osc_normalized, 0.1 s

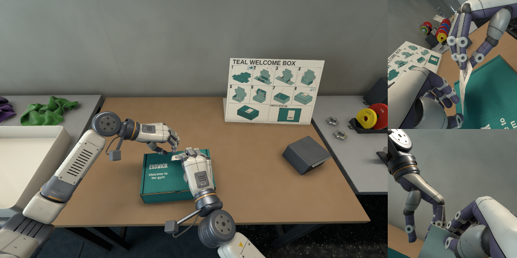R 442 74 177, 74 42 -53, 53 11 84, 0, tips 16 41 123, 21 53 125, 4 53 125, -13 53 121, -27 50 110. L 488 133 144, 9 -29 -95, -28 91 -31, 16, tips 15 -31 125, 21 -62 125, 4 -63 125, -12 -63 121, -27 -65 109. Base. Head 6 48. Camera 128 8 671, 66 7 -74, 10 -99 0

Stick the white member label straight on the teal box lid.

[0.002, 0.003, -0.015, 0.007, 0.001, 0.007, 1.00, 0.000, 0.000, 0.000, 0.000, 0.000, 0.000, 0.000, 0.000, 0.000, 0.000, 0.000, 0.000, 0.000, 0.000, 0.000, -0.003, -0.003, 0.000, 0.000, 0.000, 0.000, 0.66, 0.000, 0.000, 0.000, 0.000, 0.000, 0.000, 0.000, 0.000, 0.000, 0.000, 0.000, 0.000, 0.000, 0.000, 0.000, 0.000, 0.000, 0.000, 0.000, 0.000]
